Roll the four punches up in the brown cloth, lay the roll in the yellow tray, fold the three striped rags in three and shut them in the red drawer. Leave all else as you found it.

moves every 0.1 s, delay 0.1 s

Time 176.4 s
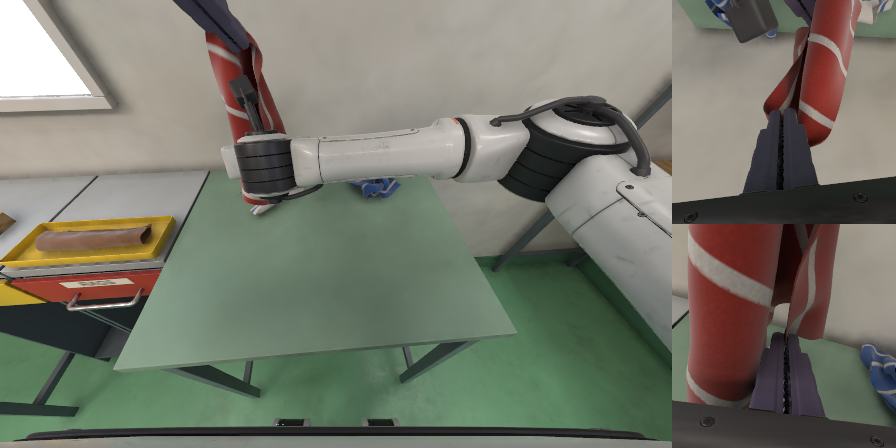C548 R467562361475544586596500528003e559528302 L469513348520564574405532497002e393504276 E500548

hold
hold
hold
hold
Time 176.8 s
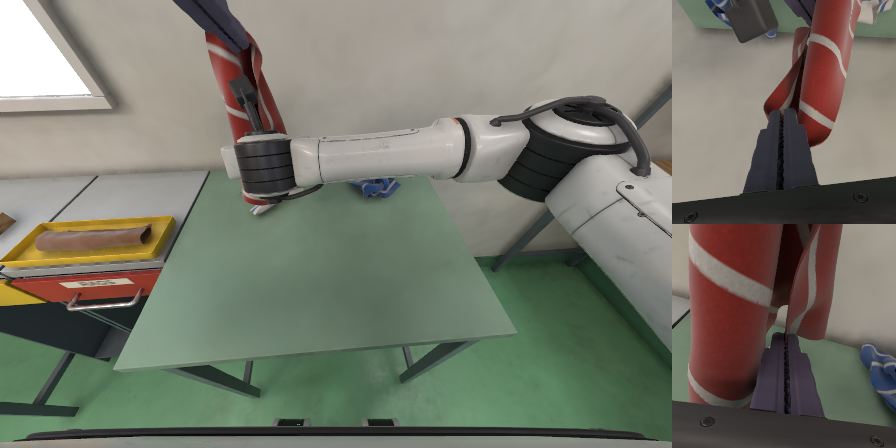C548 R467562361475544586596500528002e559528302 L469513348520564574405532497002e393504276 E500548

hold
hold
hold
hold
hold
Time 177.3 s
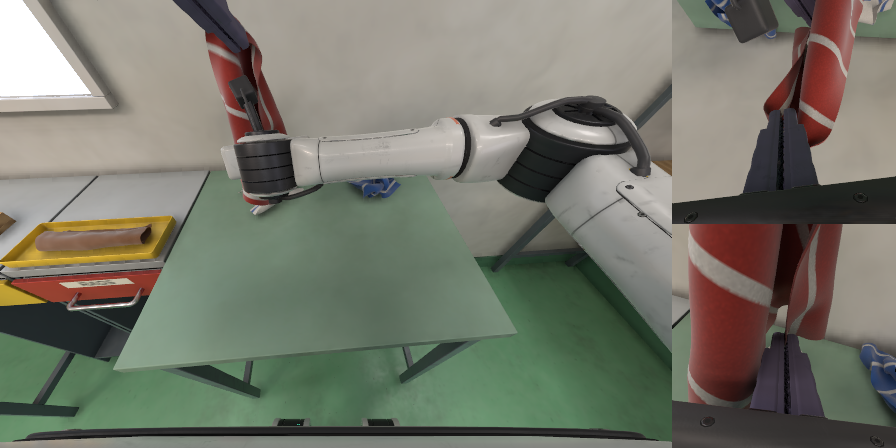C548 R467562361475544586596500528002e559528302 L469513348520564574405532497002e393504276 E500548

hold
R513497501500496496500 L500501503500500501500
R527494503501492492500 L500502506500500502500
R533492505501491491500 L501503508500500503500
R532491505501491489500 L500503509500500503500
